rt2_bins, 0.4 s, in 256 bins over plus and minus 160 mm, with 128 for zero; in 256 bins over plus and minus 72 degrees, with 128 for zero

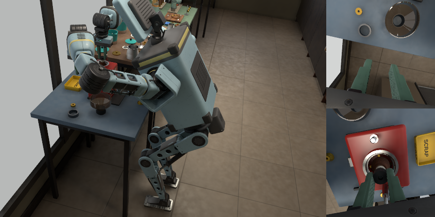R 445 -4 1023, 0 0 -100, 100 5 0, 22. L 445 251 1055, 0 1 -100, -100 0 0, 32. Base. Camera -181 1443 1837, 14 -79 -59, -97 -23 9

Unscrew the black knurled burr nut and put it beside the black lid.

0 128 128 129 127 127 219 255 128 128 128 128 128 128 181 128 128 128
